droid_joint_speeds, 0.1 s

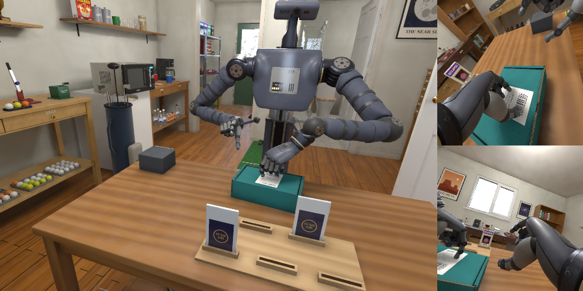R joints -16 47 -45 136 101 55 -67, 399 -152 170, 83 26 -49, 55 -21 81, 47, tips 15 4 124, 15 89 126, 7 43 74, -10 40 66, -21 39 59. L joints 48 34 -67 105 61 -55 9, 466 2 84, -11 -14 -98, -56 83 -6, 26, tips 15 -19 124, 15 -76 126, 6 -43 74, -10 -40 66, -21 -39 60. Torso joints 690. Base. Camera 1274 31 477, -90 -26 -35, -29 96 3

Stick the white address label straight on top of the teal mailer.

[-0.02, 0.00, -0.01, 0.02, -0.03, 0.01, 0.00, 0.51, 0.000, 0.000, 0.000, 0.000, 0.000, 0.000, 0.000, 0.000, 0.000, 0.000, 0.000, 0.000, 0.000, 0.000, 0.000, 0.07, 0.06, 0.05, 0.17, 0.03, -0.12, 0.11, 0.71, 0.000, 0.000, 0.000, 0.000, 0.000, 0.000, 0.000, 0.000, 0.000, 0.000, 0.000, 0.000, 0.000, 0.000, 0.000, 0.000, 0.000, 0.000, 0.00]
